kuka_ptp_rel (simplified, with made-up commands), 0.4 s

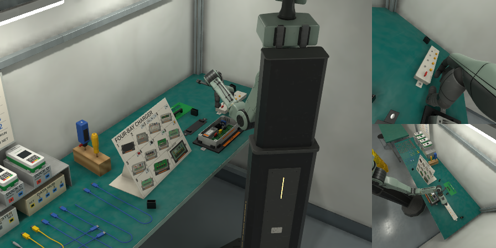R joints -24 18 88 -36 -89 62, 646 122 66, 3 -3 -100, 73 -69 4, 16, tips 22 31 129, 23 81 130, 8 53 90, -13 49 79. Torso joints 694. Base. Camera -1705 514 1428, 85 -7 -53, -8 -100 0

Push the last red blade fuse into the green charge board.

PTP_REL {A1 2.81, A2 4.54, A3 -10.33, A4 0.50, A5 6.68, A6 0.87}
GRIP(16.8)
